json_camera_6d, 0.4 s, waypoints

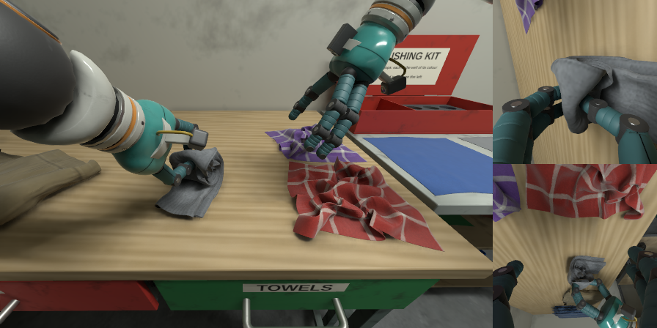R 99 -64 299, -50 73 47, 1 54 -84, 125, tips 0 -72 145, 12 70 147, -12 70 146. L -102 -11 323, 18 19 97, -17 97 -16, 9, tips 0 12 145, 12 -14 147, -12 -13 146. Base. Head 0 33. Camera 1054, 0 -84 -54
{"right": {"position": [0.099, -0.064, 0.299], "rotation": [0.864, 0.419, 0.280, 0.008, 0.544, -0.839], "gripper": 0.125, "thumb": [0.000, -0.072, 0.145], "index": [0.012, 0.070, 0.147], "middle": [-0.012, 0.070, 0.146]}, "left": {"position": [-0.102, -0.011, 0.323], "rotation": [0.969, 0.138, -0.207, -0.173, 0.972, -0.160], "gripper": 0.009, "thumb": [0.000, 0.012, 0.145], "index": [0.012, -0.014, 0.147], "middle": [-0.012, -0.013, 0.146]}, "base": [0.000, 0.000, 0.000], "head": [0.000, 0.576]}

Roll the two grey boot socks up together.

{"right": {"position": [0.099, -0.064, 0.299], "rotation": [0.864, 0.419, 0.280, 0.008, 0.544, -0.839], "gripper": 0.125, "thumb": [0.000, -0.072, 0.145], "index": [0.012, 0.070, 0.147], "middle": [-0.012, 0.071, 0.146]}, "left": {"position": [-0.105, -0.003, 0.318], "rotation": [0.971, 0.141, -0.195, -0.173, 0.971, -0.162], "gripper": 0.000, "thumb": [0.000, 0.011, 0.145], "index": [0.012, -0.012, 0.146], "middle": [-0.012, -0.011, 0.146]}, "base": [0.000, 0.000, 0.000], "head": [0.000, 0.576]}
